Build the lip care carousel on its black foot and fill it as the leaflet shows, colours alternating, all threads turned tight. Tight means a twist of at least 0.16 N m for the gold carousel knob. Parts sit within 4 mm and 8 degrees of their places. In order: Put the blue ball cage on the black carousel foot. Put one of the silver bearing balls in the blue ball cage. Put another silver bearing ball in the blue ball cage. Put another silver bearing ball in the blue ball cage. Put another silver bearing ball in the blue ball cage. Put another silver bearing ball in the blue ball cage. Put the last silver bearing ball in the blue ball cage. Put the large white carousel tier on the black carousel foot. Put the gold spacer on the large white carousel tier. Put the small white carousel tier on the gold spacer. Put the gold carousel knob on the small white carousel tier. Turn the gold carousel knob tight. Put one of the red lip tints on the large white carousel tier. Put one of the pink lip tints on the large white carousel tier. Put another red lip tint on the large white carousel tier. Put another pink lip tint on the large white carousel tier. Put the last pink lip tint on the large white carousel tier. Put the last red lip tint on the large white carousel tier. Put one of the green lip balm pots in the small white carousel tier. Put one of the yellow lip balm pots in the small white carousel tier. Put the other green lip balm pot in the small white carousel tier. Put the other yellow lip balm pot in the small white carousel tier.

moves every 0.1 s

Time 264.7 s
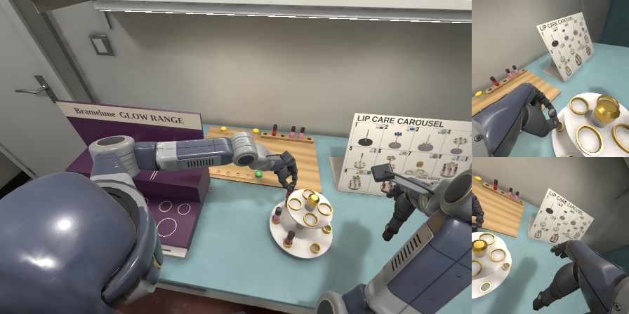C545 R583603305500600500556500583096t515488623i521606624m504606625r487607622l472604602e547619257 L541630346537588470437500422005t516468624i516439625m507456563r490457556l478458551e426585331 E534545

hold
hold
hold
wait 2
L503505495501499500500
L506510492t502489497m500499500
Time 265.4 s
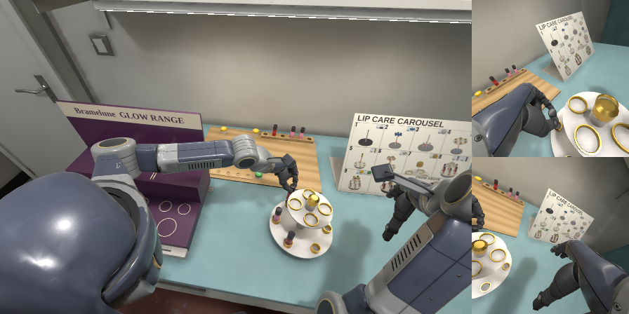C545 R583602305500600500556500583096t515488623i521606624m504606625r487607622l472604602e547619257 L542632345537588471437501422005t516468624i516439625m507456563r490457556l478458551e427586331 E534545

L504512493501500500500
L501512497
L500511499
L499510499
L497508497500497500500
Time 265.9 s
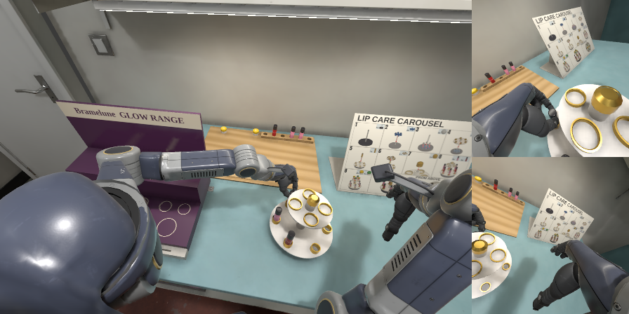C545 R583602305500600500556500583096t515488623i521606624m504606625r487607622l472604602e547619257 L542639343538588472438501422006t516468624i516439625m507455563r490457556l478458551e428591329 E534545

L494504496500493500500
L490501493500488500500e494514489
L487499490500484501500e494521484
L486499488501483501500e496526480
L487499488501482500500e499526479
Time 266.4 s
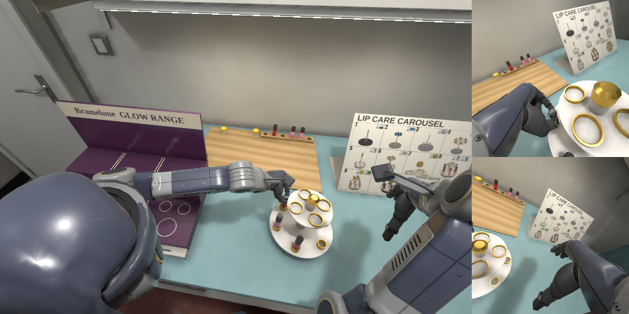C545 R583602305500600500556500583096t515488623i521606624m504606625r487607622l472604602e547619257 L537639340543588481457501410006t516468624i516439625m507455563r490457556l478458551e425601321 E534545

L488500486500482500500e502525480
L489500485500482500500e506524482
L491500484500482500500
L492499483500482501500
L493500482500483501500
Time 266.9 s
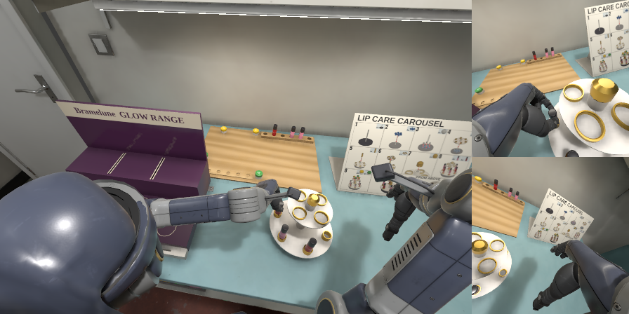C545 R583602305500600500556500583096t515488623i521606624m504606625r487607622l472604602e547619258 L531639334547588497491502400006t516468624i516439625m507455563r490457556l478458551e428614311 E534545

L495500481500483501500
L497500480500482500500
L498500481500483500500
L499501485500487501500
L499501489500491501500
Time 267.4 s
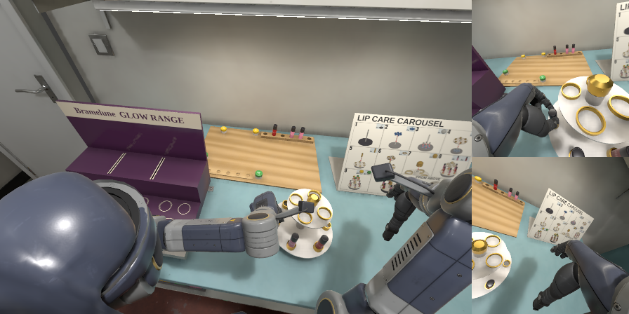C545 R583602305500600500556500583096t515488623i521606624m504606625r487607622l472604602e547619258 L529639325546588513524502403006t516468624i516439625m507455563r490457556l478458551e440625303 E534545

L499500494500495501500
L500500497
L500500498500500500500
hold
hold
Lt501491498i501509497
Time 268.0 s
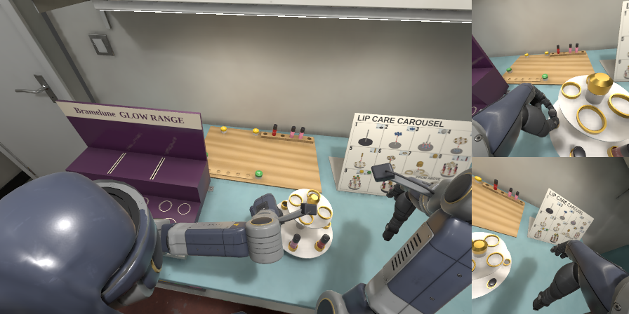C545 R583602305500600500556500583096t515488623i521606624m504606625r487607622l472604602e547619258 L529639324545588514526502404006t516468624i516439625m507455563r490457556l478458551e442626302 E534545

Lt500497499i500503499
Lt500501500i500499500
L500498499t500502500i500498500
L500491499t500503500i500497500e504499504
L498484499t500504500i500496500
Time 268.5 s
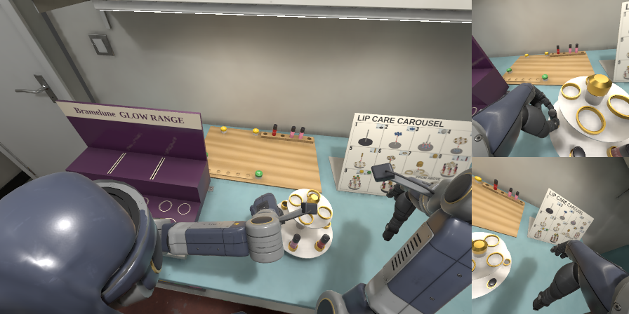C545 R583602305500600500556500583096t515488623i521606624m504606625r487607622l472604602e547619258 L529638324545588514526502404010t516470624i516437625m507455563r490457556l478458551e443626302 E534545

L492482499500497500500t500504500i500495500m500502503r500502504l501502502
L484483503500494499500m500501506r500501503l501502506
L475484515501490498500t499502500i499498500r500502507l500501504
L467485530501486498500m500500506r500501504l500501503e486496499
L464487542500484499500m500500506r500500504l500500502e485495501
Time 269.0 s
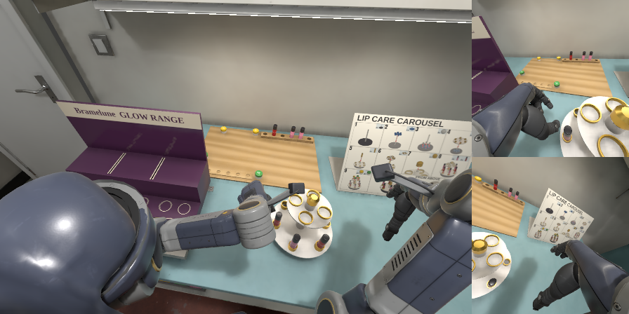C545 R583602305500600500556500583096t515488623i521606624m504606625r487607622l472604602e547619258 L518628332544587521540501409016t515474624i515432625m507456569r490459562l478460556e440625302 E534545

L465488550501483499500r500500502e487495502
L467490553501483498500r500500502l500500502e490494504
L468491554501484498500r500500502l500500502e492493508
L470492551502485499500r500500502e494491511
L473493544502486499500r500501501e496491512
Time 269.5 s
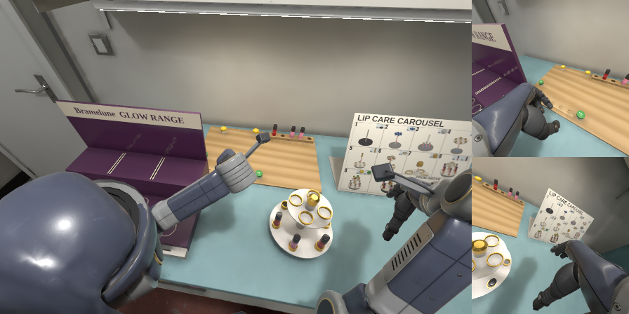C545 R583602305500600500556500583096t515488623i521606624m504606625r487607622l472604602e547619258 L500623361538586535566501425016t515475624i515432625m507456574r490459565l478461559e435622305 E534545

L480494533501489499500r500501501e498492510
L488496521501493499500e500495507
L495497509
hold
hold
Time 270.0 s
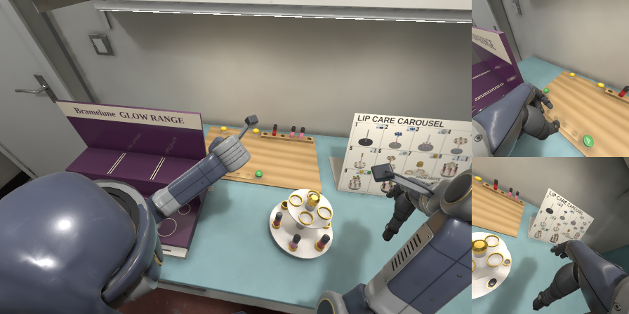C545 R583602305500600500556500583096t515488623i521606624m504606625r487607622l472604602e547619257 L494622372535585540574500433016t515475624i515432625m507456574r490460566l478460559e434619308 E534545

L500499498
hold
hold
B500500497
B500500490
B500500479
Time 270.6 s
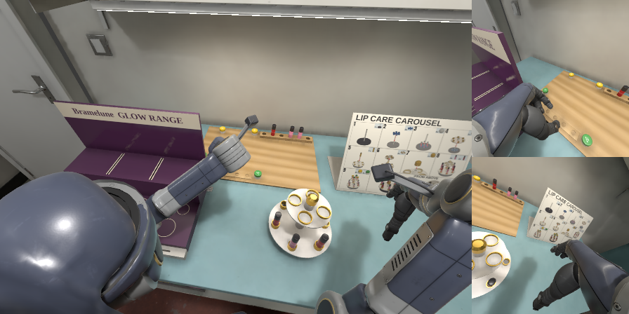C545 R583602305500600500556500583096t515488623i521606624m504606625r487607622l472604602e547619257 L494622372535585540574500433016t515475624i515432625m507456574r490460566l478460559e435619308 E534545

B500500467
B500500456
B500500447
B500500439
B500500433
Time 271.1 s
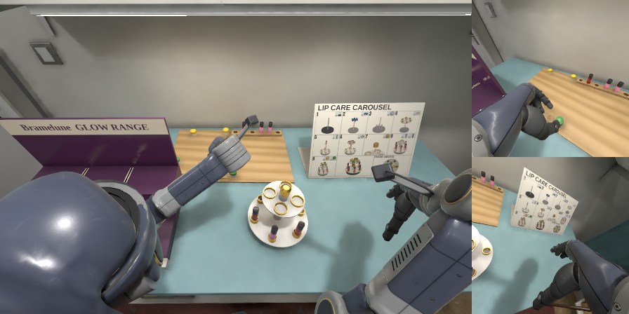C545 R583602305500600500556500583096t515488623i521606624m504606625r487607622l472604602e547619257 L494622372535585540574500433016t515475624i515432625m507456574r490460566l478460559e434619308 E534545

B501499428
B501499425
B500500423
B500500424
B500500426
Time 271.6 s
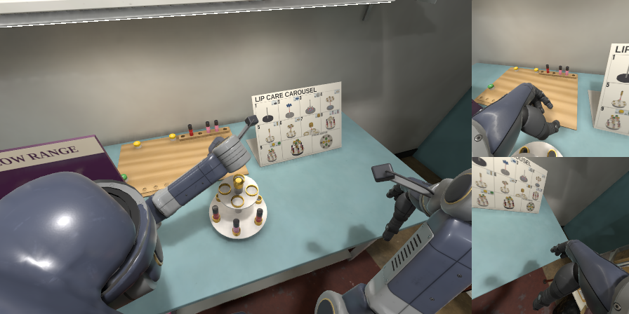C545 R583602305500600500556500583096t515488623i521606624m504606625r487607622l472604602e546619257 L493622372535585540574500433016t515475624i515432625m507456574r490460566l478460559e434619308 E534545

B500500430
B500500435
B500500442
B500500451
B500499461
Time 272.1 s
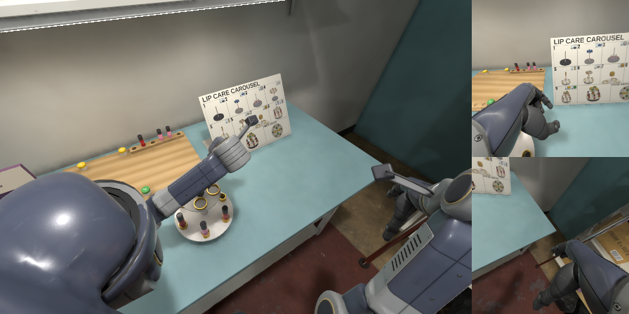C545 R583602305500600500556500583096t515488623i521606624m504606625r487607622l472604602e546619257 L493622372535585540574500433016t515475624i515432625m507456574r490460566l478460559e434619308 E534545

B500499472
B500500483
hold
hold
hold
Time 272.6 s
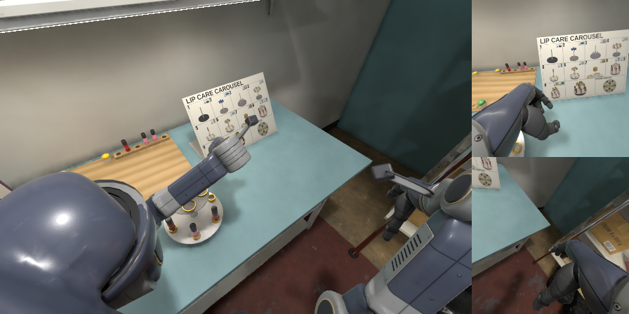C545 R583602305500600500556500583096t515488623i521606624m504606625r487607622l472604602e547619257 L494622372535585540574500433016t515475624i515432625m507456574r490460566l478460559e434619308 E534545

hold
hold
L494500502500499500500
L486501506500498500500
L474502511501496500500
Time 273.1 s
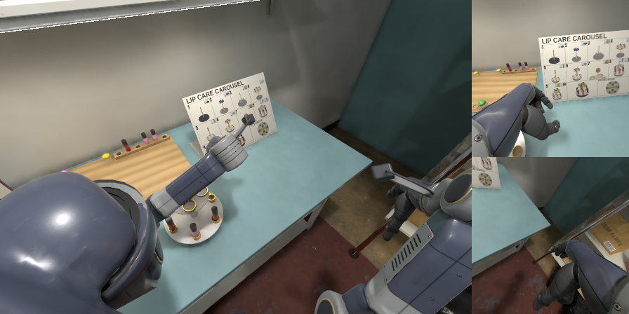C545 R583602305500600500556500583096t515488623i521606624m504606625r487607622l472604602e546619258 L491622373535585540575500434016t515475624i515432625m507456574r490460566l478460559e433620306 E534545

L463502517501494499500e485501487
L454503521501493499500e483499487
L449504524501492500500e484499487
L446504526501491500500e486498489
L445504527501491499500e487496491
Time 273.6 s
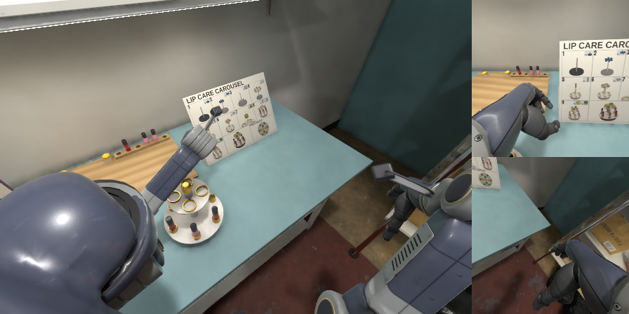C545 R583602305500600500556500583096t515488623i521606624m504606625r487607622l472604602e547618258 L465624387530584546584500445016t515475624i515432625m507456574r490460566l478460559e425620299 E534545

L445505526501491499500e487495494
L444504526502491500500e488493498
L444504527502491500500e489492502
L445504527501491500500e490490506
L445504526501491500500e491488509
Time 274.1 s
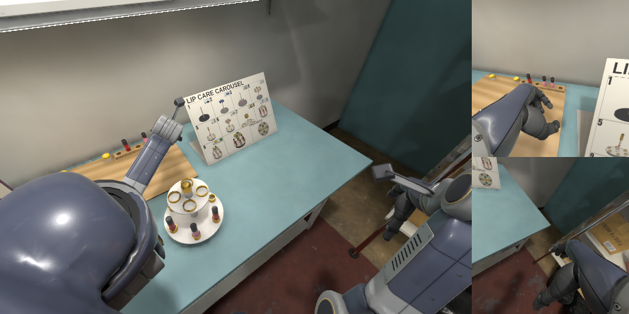C545 R583602305500600500556500583096t515488623i521606624m504606625r487607622l472604602e547619258 L434628403523583551592500460016t515475624i515432625m507456574r490460566l478460559e418616298 E534545

L445504526502491500500e492486511
L445504527502491500500e493485514
L446504527501491500500e495483518
L449503525501491500500e496482519
L454502522502492500500e498482519
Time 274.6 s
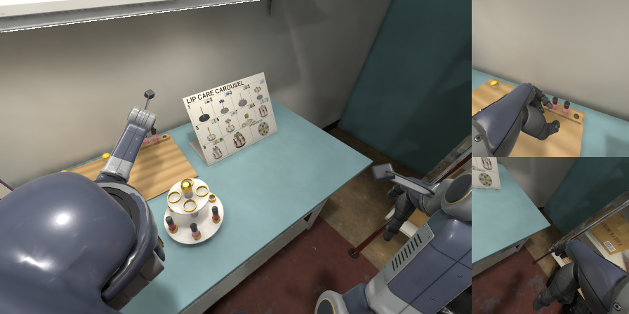C545 R583602305500600500556500583096t515488623i521606624m504606625r487607622l472604602e547619257 L403631418514582556597499476016t515475624i515432625m507456574r490460566l478460559e414607306 E534545

L464502517502494500500e500484517
L476501512501495501500e501487514
L487500507
L495499503
hold
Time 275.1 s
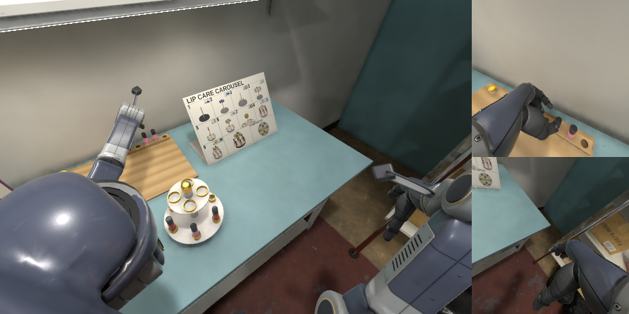C545 R583602305500600500556500583096t515488623i521606624m504606625r487607622l472604602e547619257 L390632425510581558599500483016t515475624i515432625m507456574r490460566l478460559e414601312 E534545

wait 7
L500498498
hold
hold
hold
L501506502
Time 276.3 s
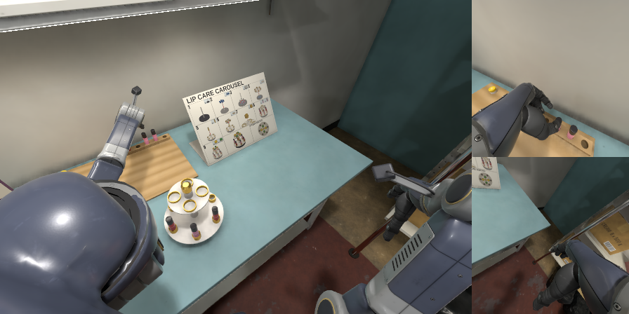C545 R583602305500600500556500583096t515488623i521606624m504606625r487607622l472604602e547619257 L390632425510581558599500483016t515475624i515432625m507456574r490460566l478460559e414601312 E534545

L501515506500499499500
L501524509
L501528510
L501525506
L501517501
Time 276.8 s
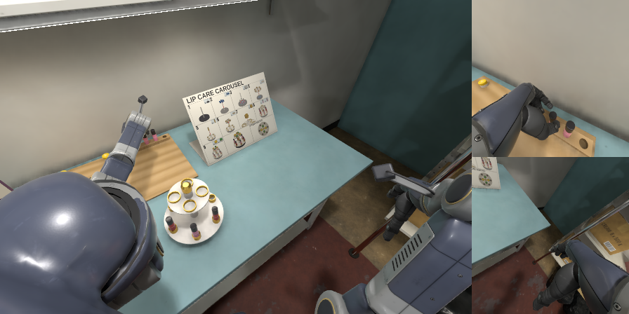C545 R583602305500600500556500583096t515488623i521606624m504606625r487607622l472604602e547619257 L391644429510581558599499484016t515475624i515432625m507456574r490460566l478460559e419601316 E534545

L500509498
hold
hold
hold
Lt500496500i500505500
hold
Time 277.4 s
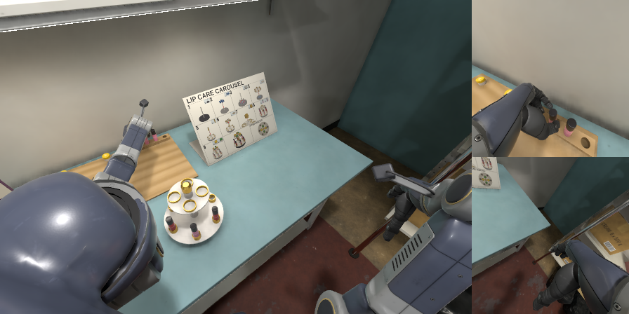C545 R583602305500600500556500583096t515488623i521606624m504606625r487607622l472604602e547619257 L391647430510581558599499484016t515475624i515432625m507456574r490460566l478460559e420602317 E534545

Lt500496500i500505500
Lt500496500i501505500
L501498498i501505500
Lt500497500i501505500
Lt500498499i500503499
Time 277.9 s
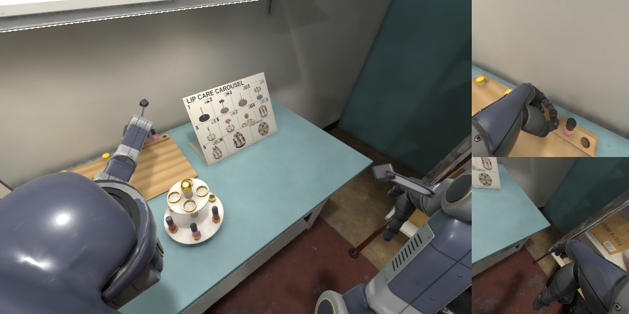C545 R583602305500600500556500583096t515488623i521606624m504606625r487607622l472604602e547619257 L391647429510581558599500484007t515470624i516439626m507456574r490460566l478460559e420602316 E534545

Lt501493498i501507498m500501499r500500498l501500499
Lt501488497i501511496m500500497r500500497l501500497
Lt501487497i502511496
L500494498i502512496m500500497r500500497
L500485498t501487496i502512496m500500497r500500497l500500498
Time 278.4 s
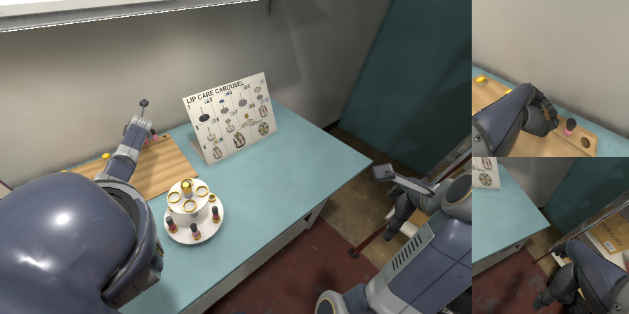C545 R583602305500600500556500583096t515488623i521606624m504606625r487607622l472604602e547619257 L391647429510581558599500484006t515469624i516440625m507456571r490460563l479460556e420602316 E534545

L501478496501502500500m500500497l500500498
L502477492500506500500m500500497r500500497l500499498e488499489
L510476486500512500500e484504481
L523472480500518500500m500500497r500499497l500499498e484509474
L536472477500522500500e487510473
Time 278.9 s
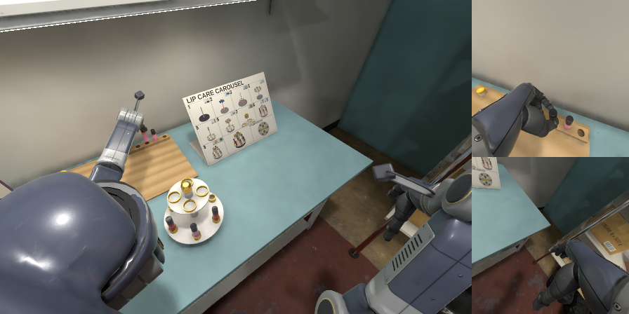C545 R583602305500600500556500583096t515488623i521606624m504606625r487607622l472604602e547618257 L394635425517581556596500471005t515468624i516440625m507456567r491460559l479459554e413604308 E534545

L547472478500525500500e490508477
L554474479500527499500m500500497r499499498l500499498e492505483
L557476480500527499500e494502488
L557476481500526500500e495498494
L557476482500526500500m500499499r500498499e496496499
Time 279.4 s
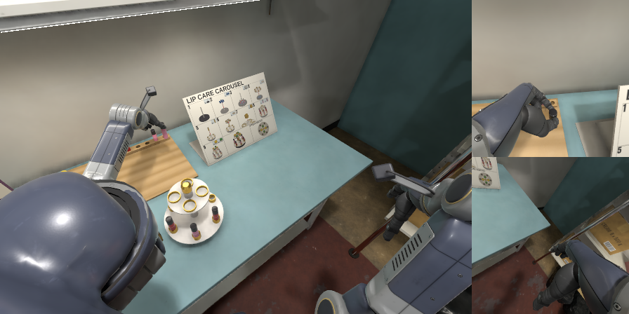C545 R583602305500600500556500583096t515488623i521606624m504606625r487607622l472604602e547619257 L425620412542581541569500427005t515468624i516440625m507456563r490459556l478458551e409607299 E534545

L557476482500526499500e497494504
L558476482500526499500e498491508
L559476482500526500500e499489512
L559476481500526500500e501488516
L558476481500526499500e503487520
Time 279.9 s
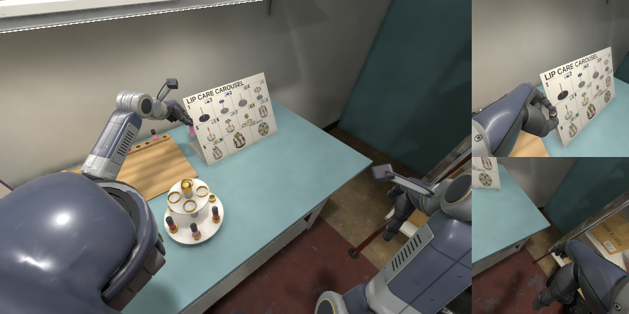C545 R583603305500600500556500583096t515488623i521606624m504606625r487607622l472604602e547619257 L457608402556581516527500404006t515468624i516440625m507455562r490457556l478458551e408602303 E534545

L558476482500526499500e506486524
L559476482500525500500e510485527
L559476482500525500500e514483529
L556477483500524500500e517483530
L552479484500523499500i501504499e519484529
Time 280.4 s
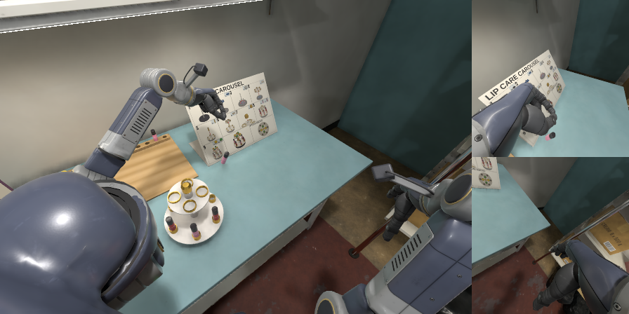C545 R583603305500600500556500583096t515488623i521606624m504606625r487607622l472604602e547619257 L489595391557581488480500402000t516460622i517448623m507455562r490457556l478458551e413594317 E534545

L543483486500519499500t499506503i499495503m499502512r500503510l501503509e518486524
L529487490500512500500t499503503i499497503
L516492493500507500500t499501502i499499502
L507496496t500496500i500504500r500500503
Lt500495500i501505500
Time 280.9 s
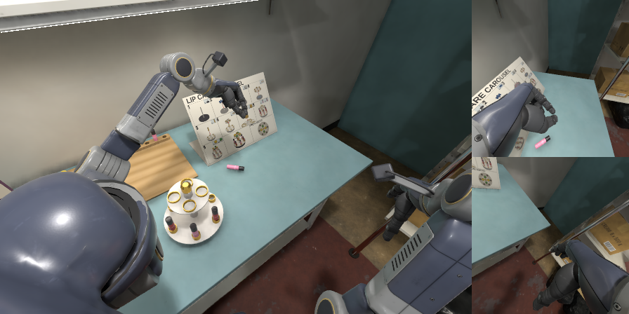C545 R583602305500600500556500583096t515488623i521606624m504606625r487607622l472604602e547619257 L503590387553581476459500409000t515462624i516446626m506457574r490460566l479461560e419589325 E534545

Lt500496500
Lt500498500
L501500498500500501500t500498499i500504499
L501503498502500503500t500502499i499497500
L501508499503499506500t500509500i498488501
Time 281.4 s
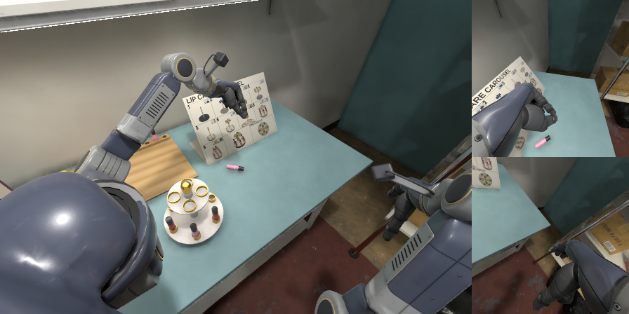C545 R583602305500600500556500583096t515488623i521606624m504606625r487607622l472604602e547619257 L503591387552582477459500409000t515461624i517449626m506457574r490460566l479461560e419589325 E534545

L501516500505498511500t500514500i498482500
L503524500507497517500i499485500
L504530500509497521500
L504534500509497523500e506489509
L504536500509496525500e510488511
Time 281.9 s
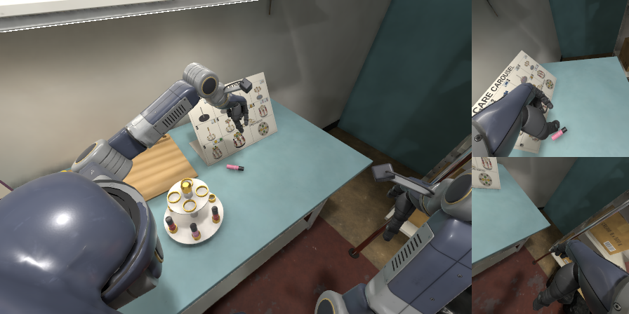C545 R583602305500600500556500583096t515488623i521606624m504606625r487607622l472604602e547618257 L503606388523597491464500407016t515475624i515431626m506457574r490460566l479461560e421585327 E534545

L504537501510496525500e517490514
L504537501509496525500e522492515
L504538501508496526500e528494516
L505538501509497526500e534497516
L504539501508497526500e538501514
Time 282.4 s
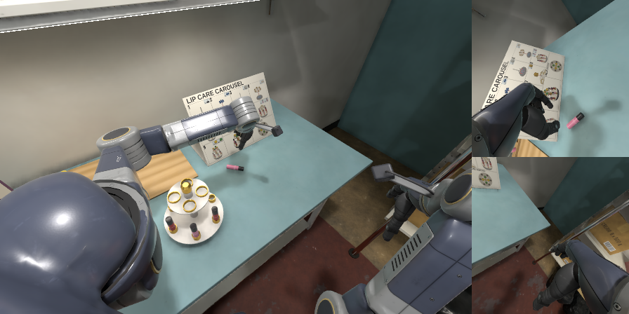C545 R583602305500600500556500583096t515488623i521606624m504606625r487607622l472604602e547619257 L503627390475597507471499404016t515475624i515431626m506457574r490460566l479461560e434581335 E534545

L504540501508496526500e544503512
L504540501508496525500e548506509
L503537500506497524500
L503533500505497522500
L502526499505498517500
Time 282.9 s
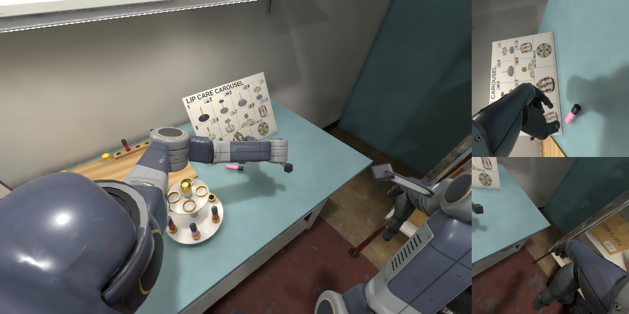C545 R583602305500600500556500583096t515488623i521606624m504606625r487607622l472604602e546619257 L503646392437576514477499403016t515475624i515431626m506457574r490460566l479461560e458586339 E534545

L501518498503499512500
L500510499502499507500
L500504499
hold
L500499498500500500500
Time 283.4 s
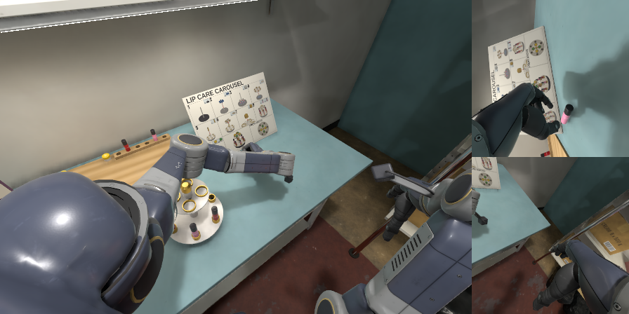C545 R583602305500600500556500583096t515488623i521606624m504606625r487607622l472604602e546619257 L503653392425564516479500402016t515475624i515431626m506457574r490460566l479461560e466589337 E534545

hold
hold
L500499499
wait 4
L499499499
hold
hold
L500501499
L499505499
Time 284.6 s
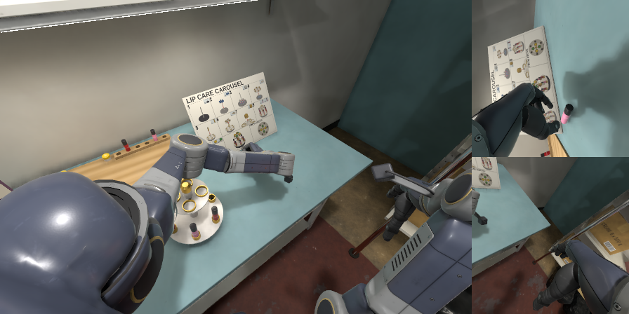C545 R583602305500600500556500583096t515488623i521606624m504606625r487607622l472604602e546619257 L503653392425564516479500402016t515475624i515431626m506457574r490460566l479461560e466589337 E534545

L499511499
L499515500
L499517500500501500500
L499515499
L499512498e506503498
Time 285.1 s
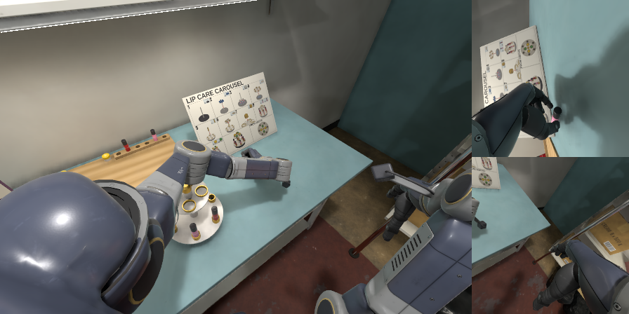C545 R583602305500600500556500583096t515488623i521606624m504606625r487607622l472604602e546619257 L503661392425564516479500402016t515475624i515431626m506457574r490460566l479461560e468593335 E534545

hold
L500500499
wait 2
L500499499t500494500i500506500
hold
Lt500494500i500506500
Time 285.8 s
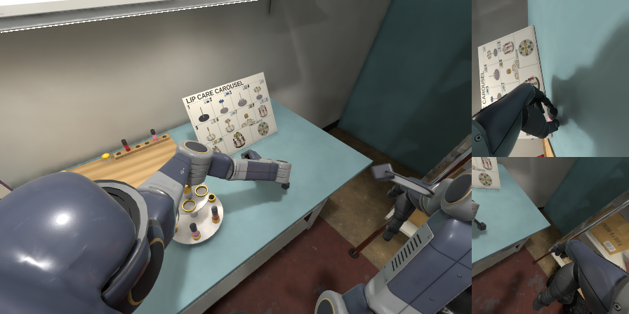C545 R583602305500600500556500583096t515488623i521606624m504606625r487607622l472604602e546619257 L503663392425564517478500402012t515473625i515434626m506457574r490460566l479461560e469593335 E534545

Lt500495500i500507500
Lt500496500i500507500
Lt500497499i500505498
Lt501490497i502510496m500500498r500500498l500499498
Lt502483494i503515494m500500497r500500497l500500497
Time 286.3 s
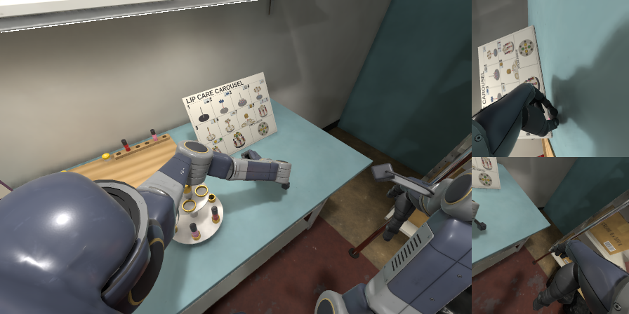C545 R583602305500600500556500583096t515488623i521606624m504606625r487607622l472604602e546619257 L503663392425564517478500402006t515469625i515440626m506457574r490460566l479461559e469593335 E534545

L500495499t502481494i503516494l501500497
L500488499i503517494m500500497r500500497l501500497
L499483499500501499500i502517494m500500497r500500497
L499482498499503497500m500500497l500500498
L498482497498506493500m500500497r500500497l500500498
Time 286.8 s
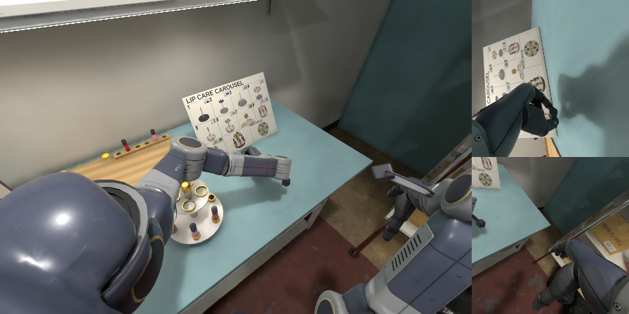C545 R583602305500600500556500583096t515488623i521606624m504606625r487607622l472604602e546619257 L503657392427566518476500403005t515468624i515440625m506456569r490460561l479461555e464590337 E534545

L496481495497510489500
L492481492495514486500m500500497r500499497l500499498
L489480489493517484500e441486495
L487481486492518483500m500500497l500499498e438486488
L486482483490518483500t502482494m500500497r499499498
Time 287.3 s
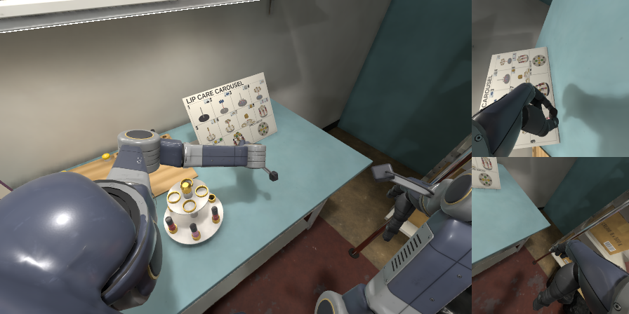C545 R583602305500600500556500583096t515488623i521606624m504606625r487607622l472604602e547619257 L499648388453584526451500413005t515468624i516440625m506456565r490459558l479460552e435584335 E534545

L485483482488519484500
L484484481488520484500
L483486481487519485500m500499499r500498499l500499499
L483487481486518487500
L484488482485517488500e474484479
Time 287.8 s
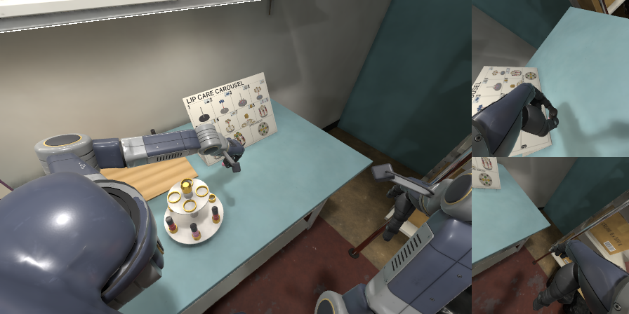C545 R583602305500600500556500583096t515488623i521606624m504606625r487607622l472604602e547619257 L493641379484597517425500433005t515468624i515440625m506456563r490458556l478459551e408575321 E534545

L485488484485517489500e482495482
L486489485485517490500
L485489483483518491500
L485489481481519491500
L487490481481519492500
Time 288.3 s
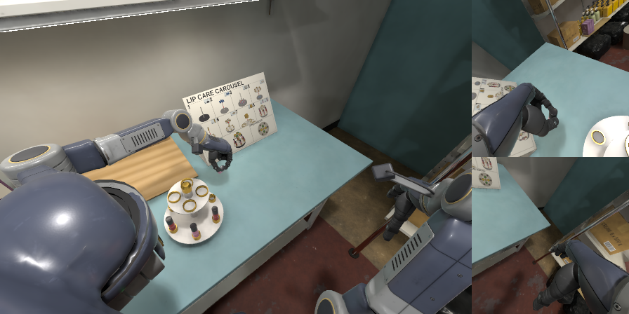C545 R583602305500600500556500583096t515488623i521606624m504606625r487607622l472604602e547619258 L484634368505599486406500465005t515468624i515440625m506455562r490457556l478458551e402577313 E534545

L488492481480519494500
L489494480479520496500
L490496479479520497500
L492499480480519499500e522500522
L493502481482517500500e523500522
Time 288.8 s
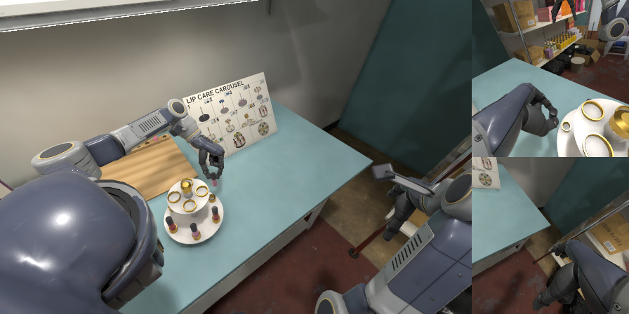C545 R583602305500600500556500583096t515488623i521606624m504606625r487607622l472604602e547619257 L477631356500586450400501500005t515468624i515440625m506455562r490457556l478458551e410580321 E534545

L496503485486514501500
L498503488490510501500
L499502492494506501500
L500501496497502501500
L500500497499501501500
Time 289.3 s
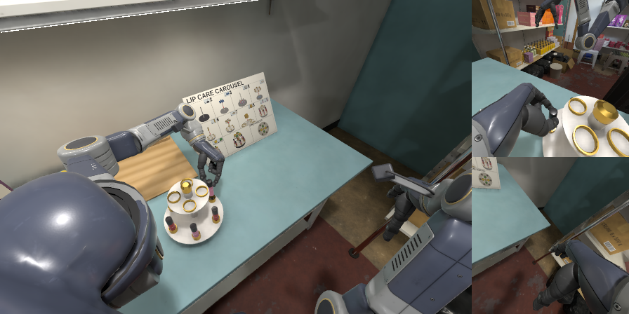C545 R583602305500600500556500583096t515488623i521606624m504606625r487607622l472604602e547619257 L475633350490577437401501516005t515468624i515440625m506455562r490457556l478458551e416581326 E534545

hold
hold
L501499499
hold
hold
hold
